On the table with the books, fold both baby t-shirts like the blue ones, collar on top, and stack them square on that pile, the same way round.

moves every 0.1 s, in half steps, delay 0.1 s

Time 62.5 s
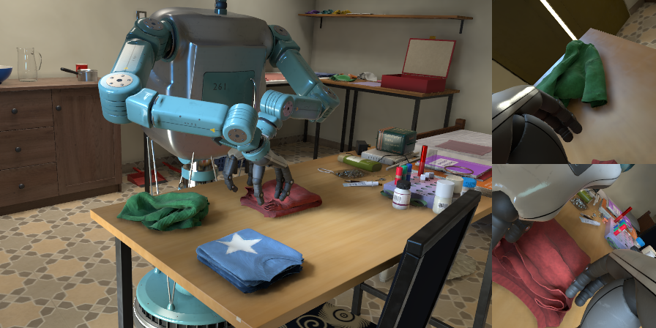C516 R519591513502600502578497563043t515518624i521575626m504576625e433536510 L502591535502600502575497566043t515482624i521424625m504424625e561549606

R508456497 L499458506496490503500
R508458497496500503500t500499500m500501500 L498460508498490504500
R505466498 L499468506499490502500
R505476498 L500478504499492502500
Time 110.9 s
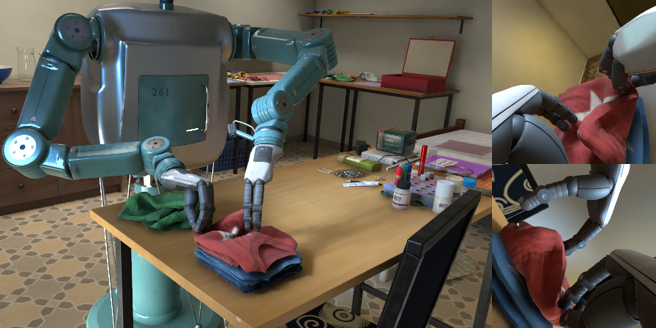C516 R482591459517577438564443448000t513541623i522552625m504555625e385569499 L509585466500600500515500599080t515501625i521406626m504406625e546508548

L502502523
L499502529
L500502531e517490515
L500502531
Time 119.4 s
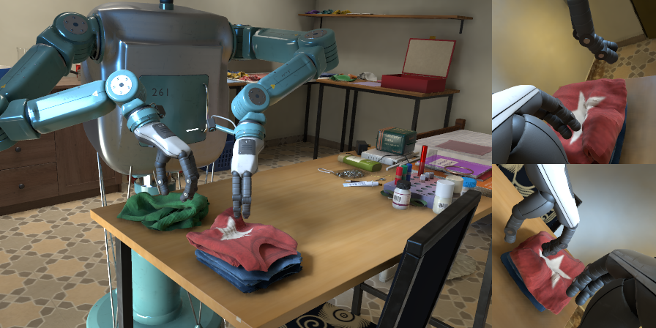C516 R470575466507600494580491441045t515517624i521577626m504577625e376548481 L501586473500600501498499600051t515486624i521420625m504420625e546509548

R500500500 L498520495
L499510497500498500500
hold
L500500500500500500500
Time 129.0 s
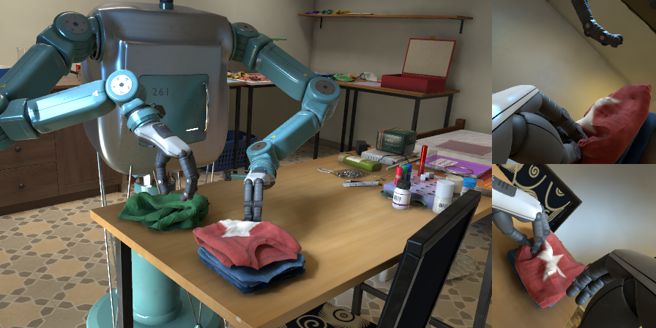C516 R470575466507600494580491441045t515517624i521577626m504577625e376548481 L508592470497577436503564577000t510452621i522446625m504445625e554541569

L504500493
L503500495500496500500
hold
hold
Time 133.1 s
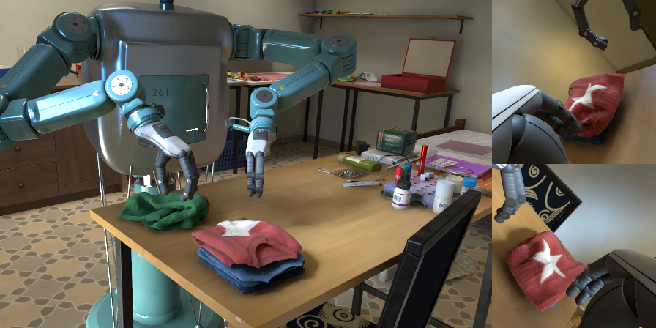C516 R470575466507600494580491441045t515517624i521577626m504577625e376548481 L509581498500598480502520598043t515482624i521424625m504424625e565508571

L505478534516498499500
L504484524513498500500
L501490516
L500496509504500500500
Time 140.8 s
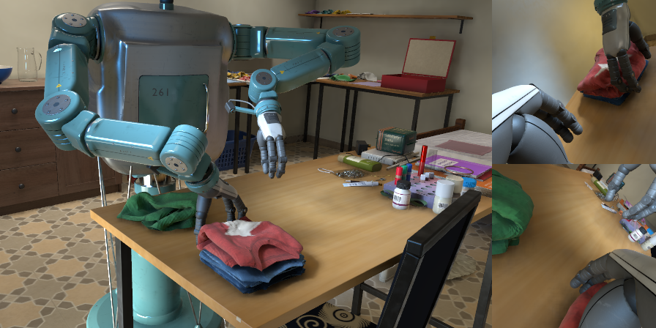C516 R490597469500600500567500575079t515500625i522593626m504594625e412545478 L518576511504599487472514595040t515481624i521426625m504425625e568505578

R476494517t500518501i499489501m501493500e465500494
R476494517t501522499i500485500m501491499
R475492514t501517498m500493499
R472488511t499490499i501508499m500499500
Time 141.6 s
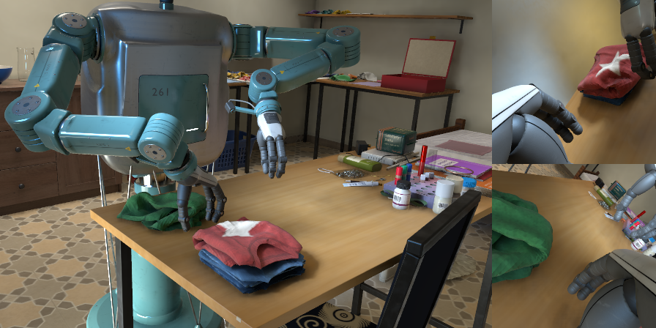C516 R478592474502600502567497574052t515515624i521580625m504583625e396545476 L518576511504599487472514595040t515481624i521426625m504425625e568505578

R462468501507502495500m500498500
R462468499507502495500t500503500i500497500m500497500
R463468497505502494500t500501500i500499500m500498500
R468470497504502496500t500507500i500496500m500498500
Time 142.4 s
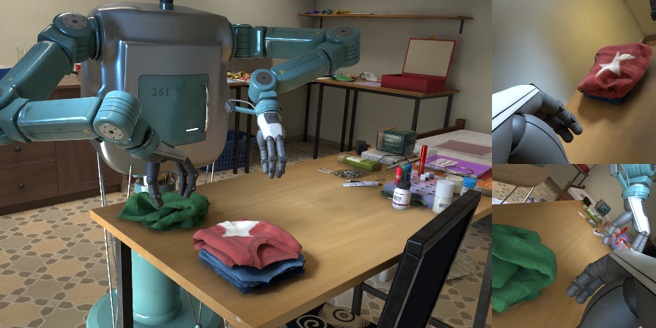C516 R465580474509599510568487572045t515517625i521576625m504577625e382542476 L518576511504599487472514595040t515481624i521426625m504425625e568505578

R496494500t500501500i500498500m500498500
Rt500504500i500497500
Rt500510498i500493499m500495499
Rt500499500i500501500m500499500
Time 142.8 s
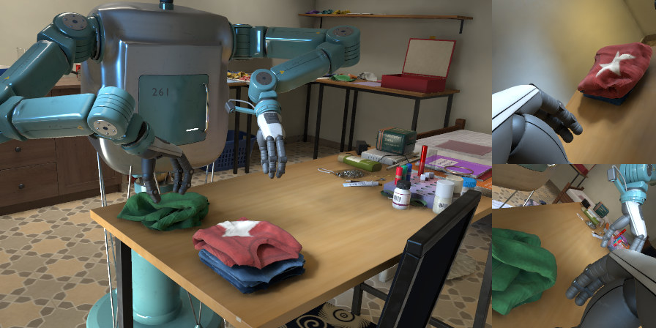C516 R464579474509599510568487572038t515521624i521573625m504575625e381542476 L518576511504599487472514595040t515481624i521426625m504425625e568505578

hold
hold
B499500501
B492496506
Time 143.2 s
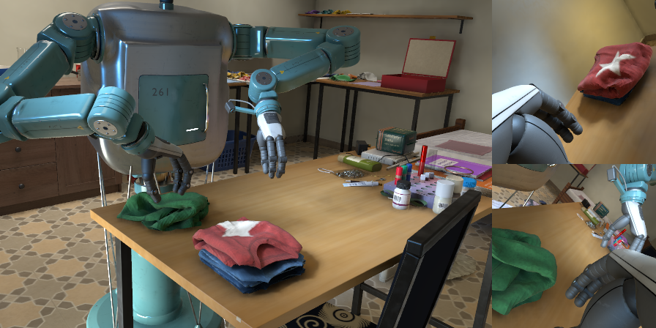C516 R464579474509599510568487572039t515520624i521574625m504574625e381542476 L518576511504599487472514595040t515481624i521426625m504425625e568505578

R500500500 B480488514
R497498501501500498500 B467479523
R495498502 B459474529
B457473530
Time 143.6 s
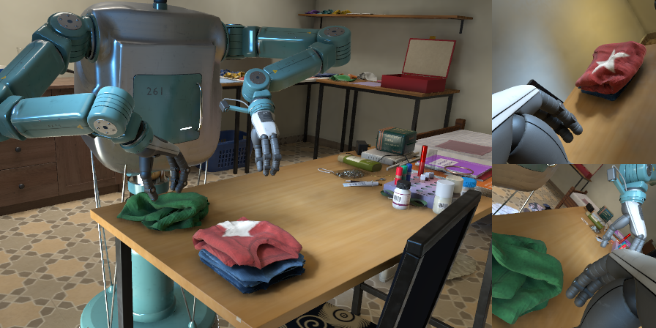C516 R459579481509599511564486576040t515520624i521574625m504574625e375542480 L512576521505599487467514593040t515481624i521426625m504425625e555505593

B462476527
B471482520
B485490511
hold
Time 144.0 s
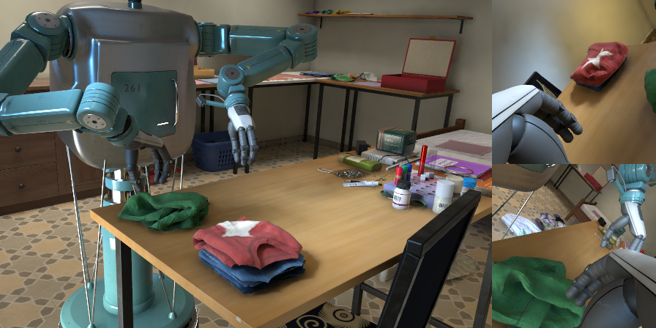C516 R450578491508599511558486580040t515520624i521574625m504574625e368542482 L500576534506599487460514591040t515481624i521426625m504425625e540505607

hold
hold
hold
hold
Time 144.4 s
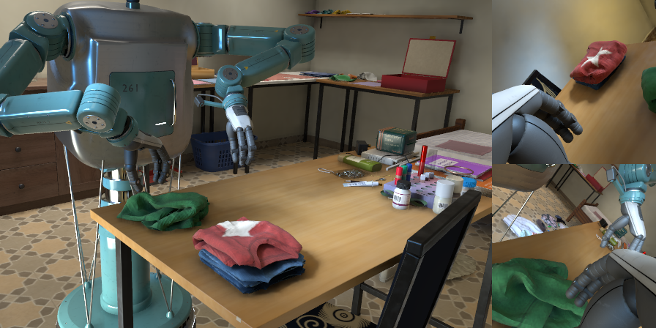C516 R451579490508599512558486580040t515520624i521574625m504574625e368542482 L500576534506599487460514591040t515481624i521426625m504425625e541505606

hold
hold
hold
R500502500e500494504 L500502500e497496501
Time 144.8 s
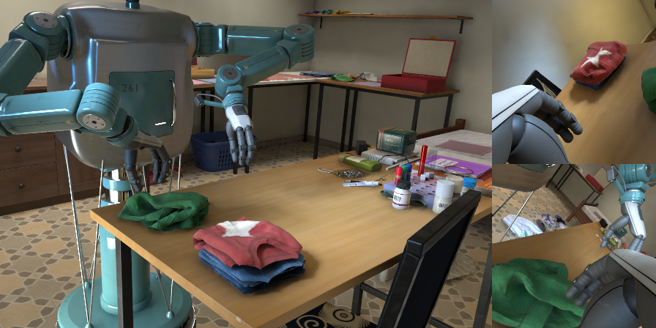C516 R451579490508599512558486580040t515520624i521574625m504574625e368542482 L500576534506599487460514591040t515481624i521426625m504425625e541505606

Re501488507 Le496494500
Re502484510 Le493490501
Re503482513 Le493490501
Re503478513 Le491486500
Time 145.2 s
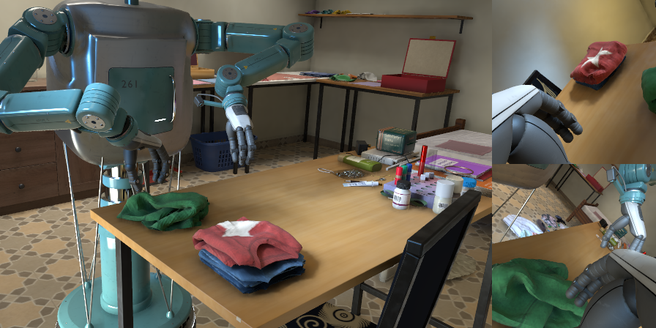C516 R451579491508599512558486580040t515520624i521574625m504574625e369539484 L500576534506599487460514591040t515481624i521426625m504425625e540503606

R500502500e504474513 Le489484499
Re505472516 L500502500e488484501
Re507470517 Le487482500
Re507470517 Le487482500
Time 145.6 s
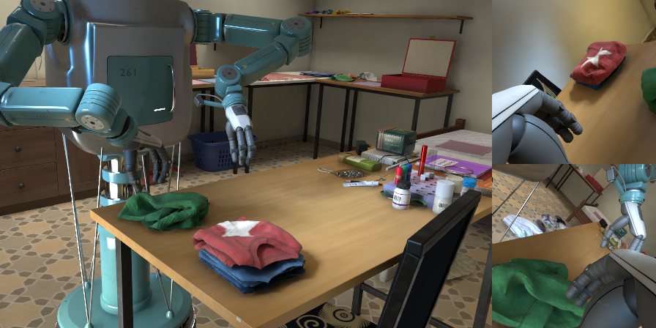C516 R451579491508599512558486580040t515520624i521574625m504574625e370533487 L500576534506599487460514591040t515481624i521426625m504425625e537500606

Re507470517 Le487482500
Re510468516 Le487482500
Re510468516 Le487482500
R500500500e510470516 L500500500e487482500
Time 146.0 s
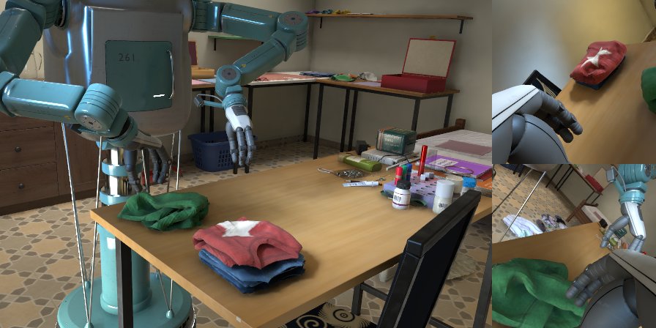C516 R451579491508599512558486580040t515520624i521574625m504574625e372526491 L500576534506599487460514591040t515481624i521426625m504425625e534496606

Re511472514 Le488484501
Re510476512 L500498500e488486501
R500500500e508480511 Le491488500
R500498500e507484508 Le493490501
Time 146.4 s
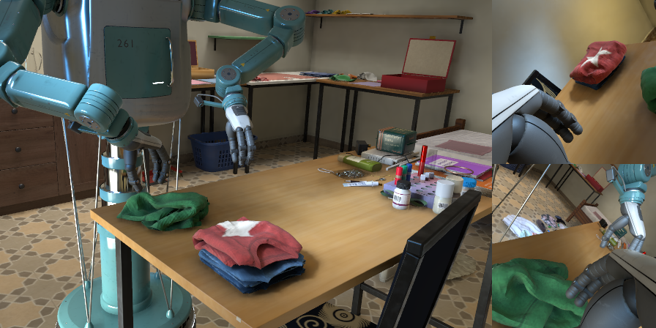C516 R451579490508599512558486580040t515520624i521574625m504574625e374521493 L500576534506599487460514591040t515481624i521426625m504425625e532493606

Re504488506
R500498500 L500498500
hold
hold
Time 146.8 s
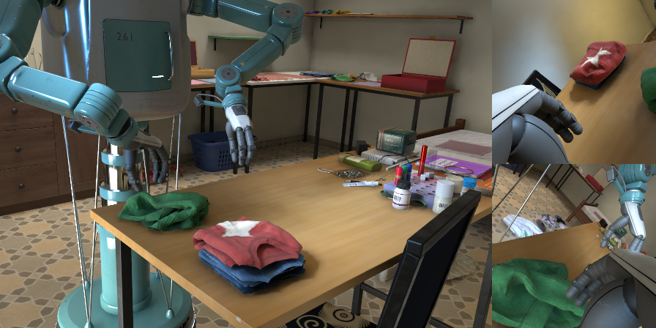C516 R451579491508599512558486580040t515520624i521574625m504574625e375520494 L500576534506599487460514591040t515481624i521426625m504425625e531492606

hold
R497500501 L494500499
R496502503500502500500 L485502499
R492504503 L470506498
R489504504501504498500 L457506496498500499500
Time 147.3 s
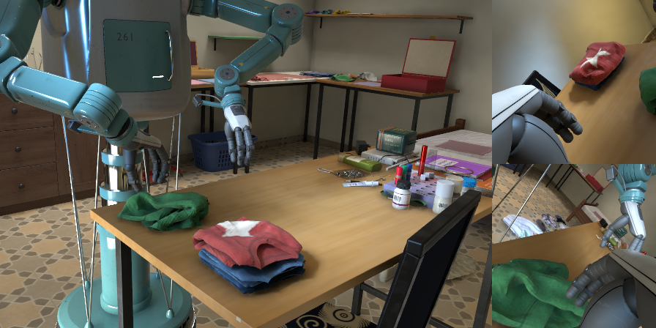C516 R450579491508599511559486580040t515520624i521574625m504574625e373520494 L498576534506599487460514591040t515481624i521426625m504425625e530494604

R487508504503506499500 L445508495e479522470
R487510504503506499500 L437512496498502499500e473526464
R486510506501506498500 L433514496496502498500e469530464
R486512506501506498500 L431516495e464536464
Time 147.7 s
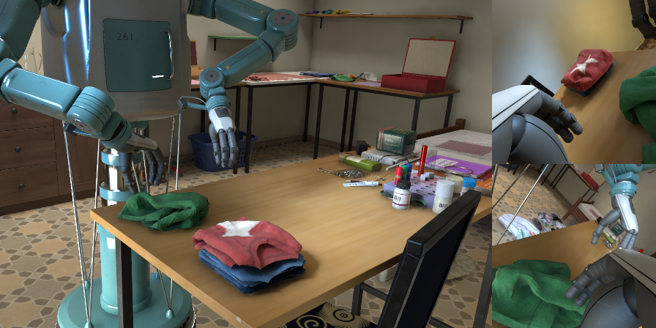C516 R448581492509599513561484577040t515520624i521574625m504574625e369521495 L486579533507599486461515591040t515481624i521426625m504425625e525499598

R486512506501506498500 L431516495e462536463
R487512507501506498500 L434516494498500499500e462534465
R491512504 L443516494e463530471
R491512504502504501500 L448516496e465528476
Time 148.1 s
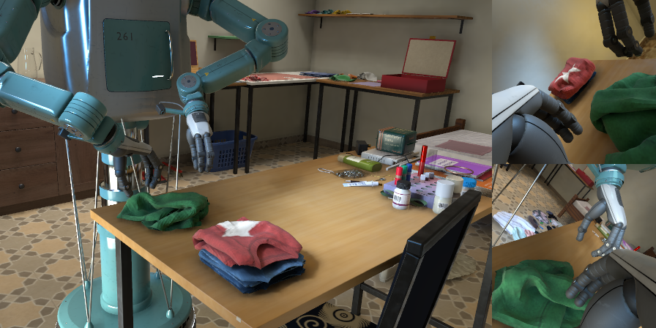C516 R445583493511599512565483574040t515520624i521574625m504574625e365522497 L472582531507599484461517590040t515481624i521426625m504425625e517506590

R496514504502504501500 L454520497
R498516504500504500500 L460522496500498500500e468538493
R498520504 L462526496500496500500e464550504
R498520504500502500500 L461530498499494502500e462556513
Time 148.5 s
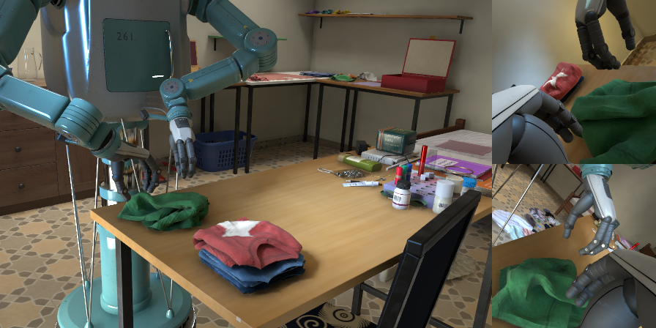C516 R444587494511599513567483573040t515520624i521574625m504574625e365524498 L463586530507599484460517590040t515481624i521426625m504425625e509515588

R501520503500504500500 L465530498499494502500e462552513
R501518503 L470528498500494500500e465540507
R499514502 L479520498
R499510502 L486512497498496499500
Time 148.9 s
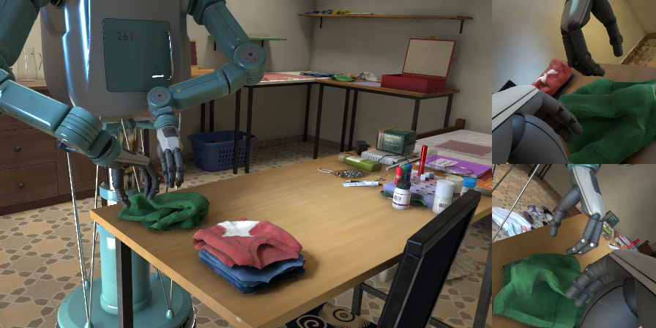C516 R444591495511599513568483571040t515520624i521574625m504574625e365525499 L456592530508599485456517588040t515481624i521426625m504425625e502523590

L494508499
hold
hold
hold
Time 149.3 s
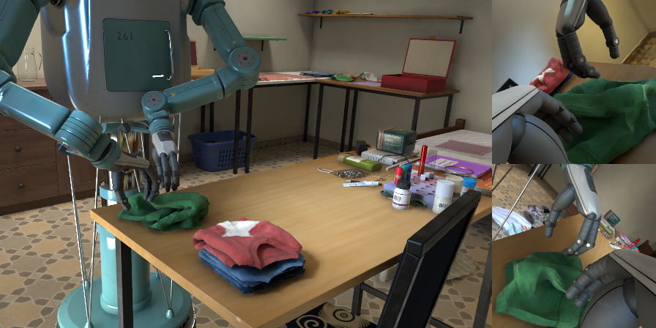C516 R444592495511599513568483571040t515520624i521574625m504574625e365525499 L454594530508598484455518587040t515481624i521426625m504425625e501524590

R500504500 L500502500
R500508500 L502508501502500501500
R501514503 L502514501
R501518503 L503518499502500501500
R499522502 L503522499502500501500
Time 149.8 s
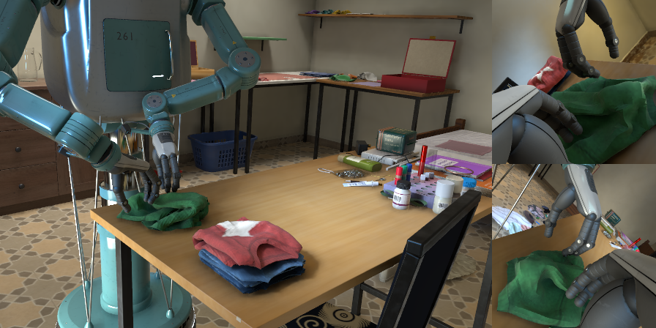C516 R444594495511599513568483571040t515520624i521574625m504574625e366526500 L455596530508599485455517588040t515481624i521426625m504425625e500525590

R499522502 L503524499504500502500
R501522503 L503522499
R501520503 L501520498502500501500
R501516503 L501516498
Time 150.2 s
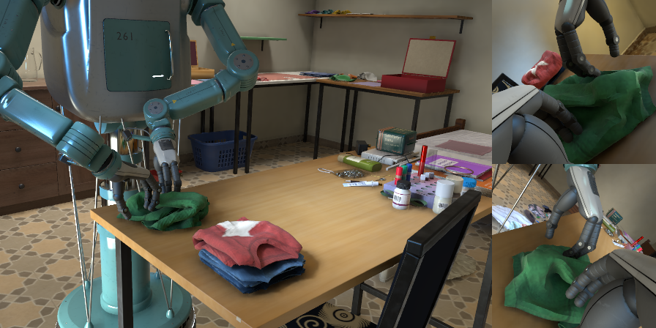C516 R444598495511599513568483571040t515520624i521574625m504574625e368528501 L455600530507599487455515588040t515481624i521426625m504425625e499527591

R501510503 L501510498e497498496
L500504500
hold
hold
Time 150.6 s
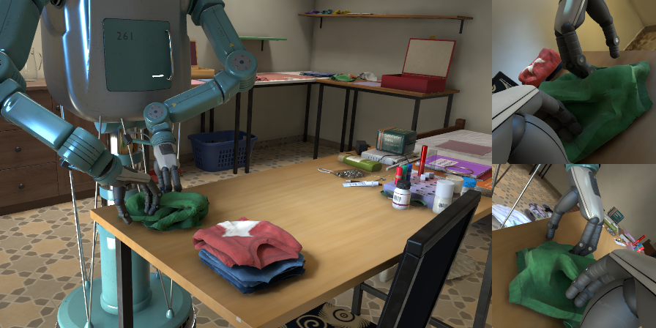C516 R444600496511599512568483571040t515520624i521574625m504574625e369528502 L455602530507599487455514588040t515481624i521426625m504425625e498526590

Rt500501500 L503502499502500501500t501499500i500501500
Rt500506500i500496500m500498500 L501502498504500502500t501493499i500505499m500502499
R500502500t500503500m500496500 L502502496505500503500t501484497i500510498m500505499
Rt500507499i500495499m500497499 L502502496t501482497i500511498m500506499
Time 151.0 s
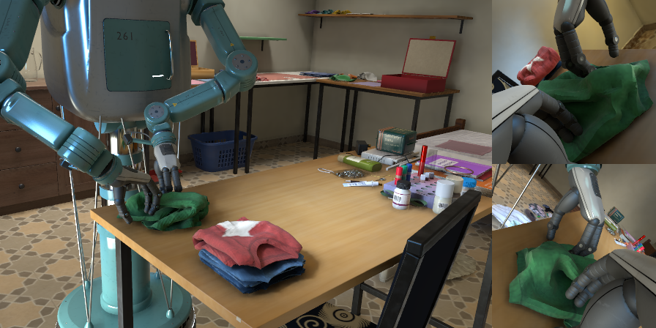C516 R444600496511599512568483571035t515523624i521572625m504573625e369528502 L455602530506599489454512588034t515477624i521429625m504426625e499526590

R502500501t500500501i500499500m500499500 L502500496502500501500t502478493i499514496m500509498
Rt500503500i500496500m500496500 Lt501485495i499511497m500508498
Ri500497501 L501500498t499511503i500495502m500501501
Rt500504500i500496500m500496500 L501502498t499510505i501495503
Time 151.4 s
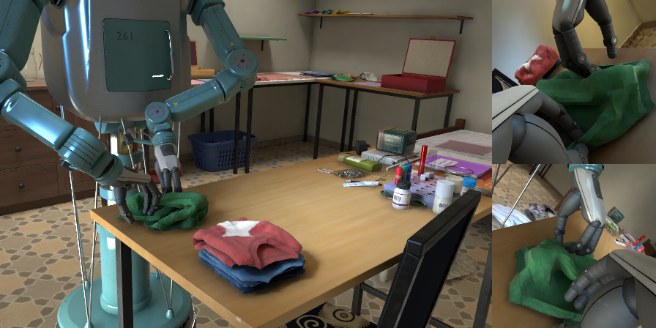C516 R444600496511599512568483571027t515526624i521568625m504568625e369528502 L456603529505599491454511588006t516459620i520441623m504436623e499526590

R502500501t500501500i500499500m499500500 L501502498t500498501i500502500m500501501
Rt500508498i500495498m500498499 L501500498t502481493i500513496m500506498
Rt500501500i500498500m500498500 L501500498t502480493i499514496m500508498
Rt500503501i500497501m500496501 L502500496
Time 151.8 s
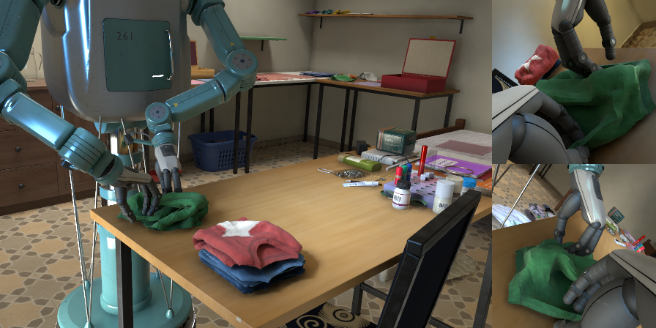C516 R444600496511599512568483571019t516531623i521563624m504566624e369529502 L456603529505599491454511588001t517457620i521442623m504439623e499526590

Lm500504499
Rt500503500i500496500m500495500 L501500498t502484493i500513495m500504499
R502502501t500504500i500495500m500494500 L501502498m500504499
Rt500507498i500495499m500497499 Lt502482492i500515494m501505499
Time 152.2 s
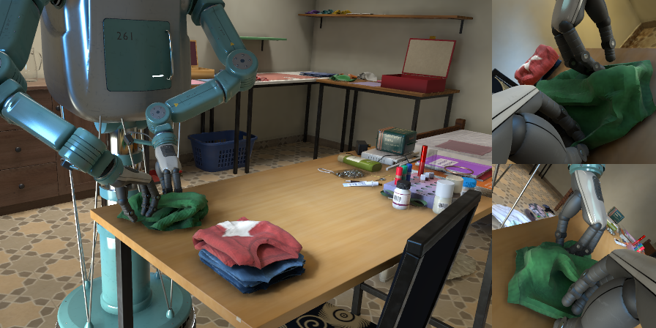C516 R445600496511599512568483571013t515533624i521560626m504561626e369529502 L456603528505599491454511588000t517457621i521442624m504442623e499526590

Rt500502500i500498500m500498500 L501502498t502481491i499516493m501506498
Rt500504500i500495500m500495500 Lt502480490i498517493
R499500502 L501502498t501479490m500506498
Rt500504500i500494500m500494500 L501502498i499518493
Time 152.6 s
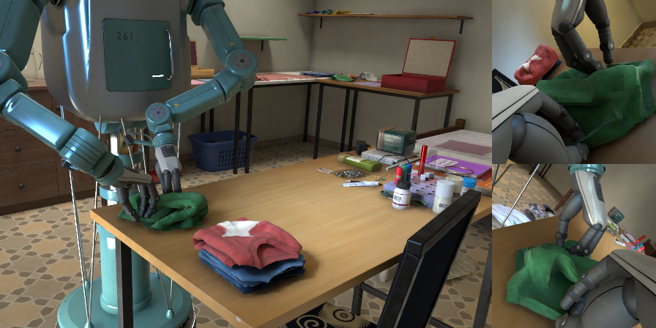C516 R445600496511599512568483571004t516537624i521555626m504556626e370529502 L456603528505599490454511588000t516456621i519442624m505443623e499526590

R500500500t500504500i500494499m500494499
Rt499504500i500494499m500494500 Li500519493m500506498
Rt500504500i500495499m500495500 Lt502478489i499519492m500506497
Rt500506500i500495499m500495500 Lm500506497
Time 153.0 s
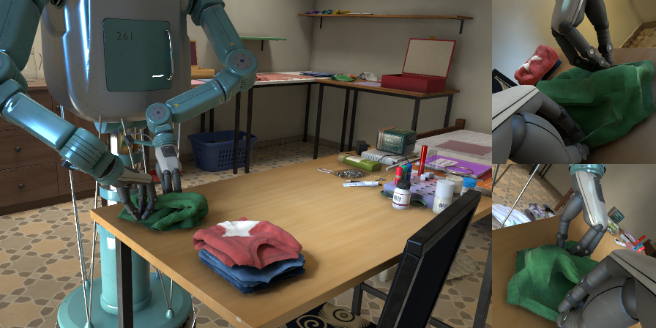C516 R445601496511599512568483571000t515540625i521551626m504550626e370529502 L456603528505599490454511588000t516457622i520443625m504444624e499526590

Lt503477489i500519492m500506497
Rt500507499
Rt501515494i499490496m501495497 L500502500
Rt503526488i498483492m501491495 Li500520491m501506497
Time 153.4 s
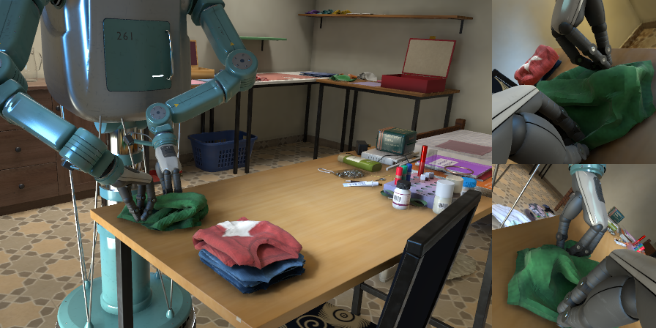C516 R445600496511599512568483571000t515542626i522549625m504547626e370529502 L456603528505599490454511588000t516457622i520443625m504444623e499526590

Rt504533483i497478489m501489493 Lt503476488
hold
R500498500m501490494
R498496499t504522490i498485493m500495496 L500502500
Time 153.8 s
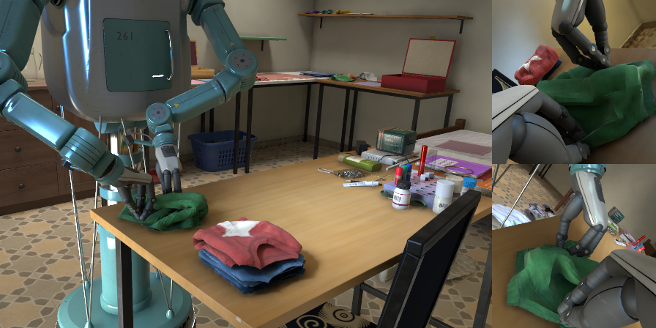C516 R445600496511599512568483571000t514545624i521549625m504546625e369529502 L457603528505599490454511588000t518457622i522443625m505444623e499526590

R498496499497500501500t502509497i499495498m500501499
R496496498497498501500t501493500i499507500m500507499
R496494498t501498500i499502500m500504501
R498494499499498502500t501493500i500505499m500508501
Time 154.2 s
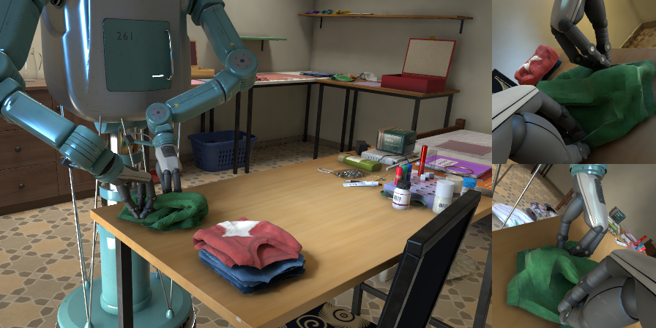C516 R444599496511599511567484572000t514542624i521553625m504551624e368528502 L457603528505599490454511588000t518457622i522443625m505444623e499526590

R498494499499498502500t501497500i500502500m500504501
R496496498499496502500t501492500i500508500m500509500
R496498498497496501500t500497500i500503500m500503500
Rt500493500i500507500m500507500
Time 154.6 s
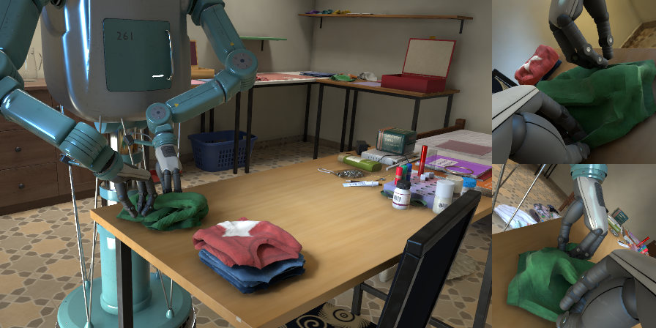C516 R443598496509599510566486574008t515535624i521559625m504559625e368527501 L457603528505599490454511588000t518457622i522443625m505444623e499526590

R498500499499498502500t500497500i500502500m500502500
R498500499499496502500t500492500i500507500m500507500
R498500499499494502500t500497500i500502500m500502500
R497500501t500493500i500507500m500507500
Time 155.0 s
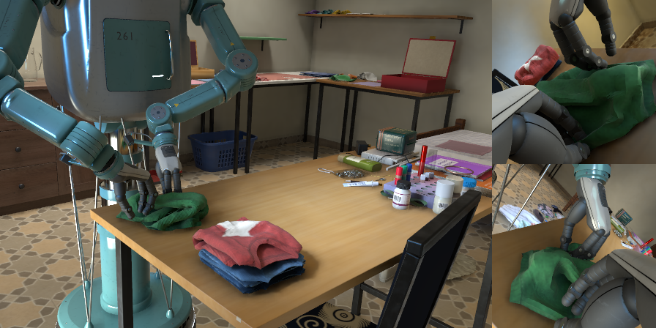C516 R443598496508599510564487576020t515529624i521564625m504564625e369527501 L457603528505599490454511588000t518457622i522443625m505444623e499526590

R497500501500496500500t500498500i500503500m500502500
R497502501t500493500i500507500m500507500
R500504500499498502500t500491500i500508500m500509500
R500506500t500492500m500508500
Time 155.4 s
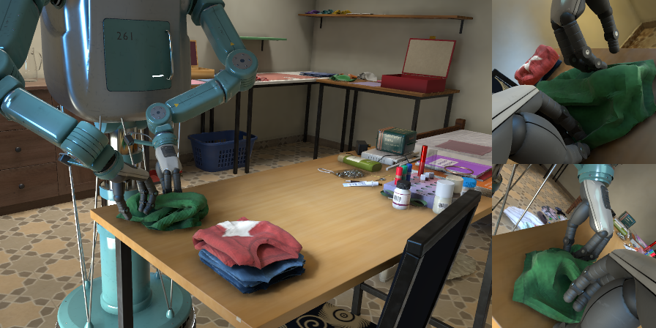C516 R442599496507599510562488577033t515523624i521571625m504571625e369527501 L457603528505599490454511588000t518457622i522443625m505444623e499526590

R500508500
R499514502497500501500i500502500
R500516500
R500514500
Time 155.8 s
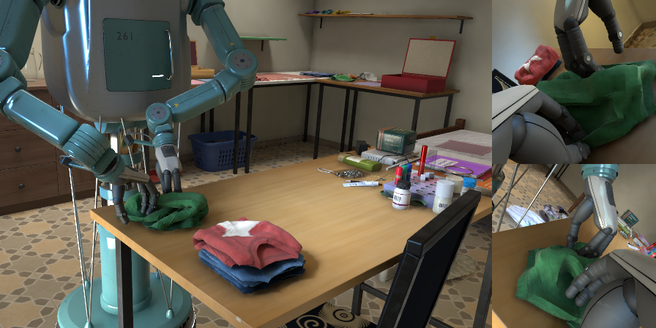C516 R442601496507599508562489577042t515518624i521575625m504576625e370528501 L457603528505599490454511588000t518457622i522443625m505444623e499526590

R500510500
R500506500
hold
hold
R500502500499500502500t500501500i500499500
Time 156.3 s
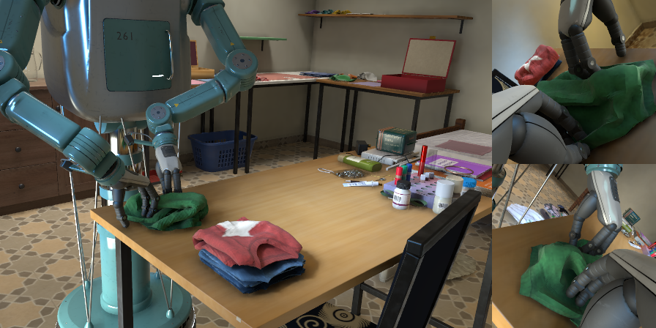C516 R442602496507599508562489577042t515518624i521575625m504576625e371528502 L457603528505599490454511588000t518457622i522443625m505444623e499526590

R501502503t501507499i500496499m500498499
R501502503497500501500t501516497i499490498m500494499
R501502503t501519496i499488498m500493499
R502500501t502522494i499486497m501491498
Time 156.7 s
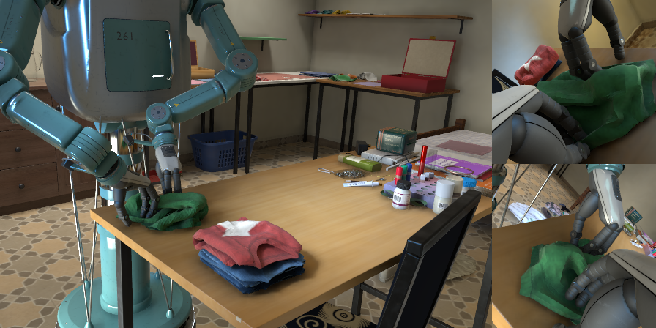C516 R442603496506600507563491578022t516532622i521567624m504571624e371528502 L457603528505599490454511588000t518457622i522443625m505444623e499526590

R504500502t501516495i500488497m501492498
Rt499489504i501504502m500499501
R502500501t499490505i501505503
R502500501t500501501i500498501m500499501
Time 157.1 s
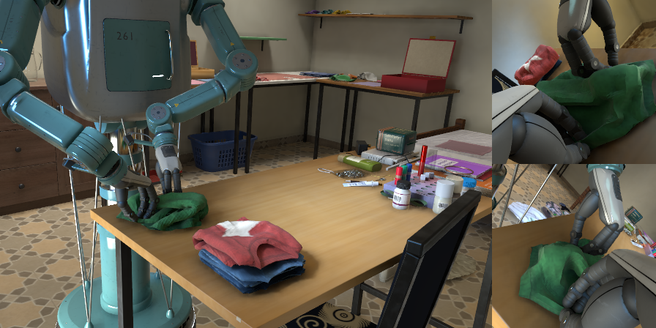C516 R443603497506600507563491577016t516534623i521563624m504566624e371528502 L457603528505599490454511588000t518457622i522443625m505444623e499526590

Rt501513497i499491498m500495499
R501500503t499496502i500501501m500500501
R501502503t499492503i500502502m500497501
R501502503t499493502i501504501m500502501
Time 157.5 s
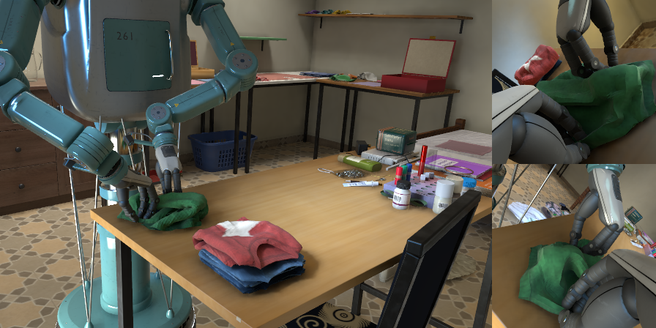C516 R443603497506600507563491578012t516536624i521561625m504564625e371528502 L457603528505599490454511588000t518457622i522443625m505444623e499526590

Rt500507498i500495498m500497499
R502502501t502518494i500489496m500495498
Rt502518494i499489497m500494498
R502500501t502519491i499488495m500493497
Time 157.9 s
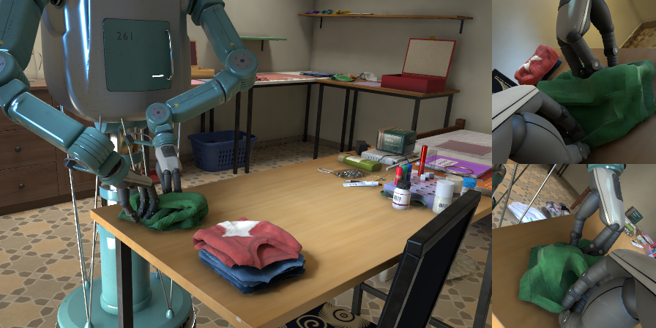C516 R443603497506600507563491578001t516543622i521556623m504560624e371529502 L457603528505599490454511588000t518457622i522443625m505444623e499526590

R502500501t503521490i499485494m500494498
R501500503
R501500503i499484493m500496499
Rt504520490i498483493
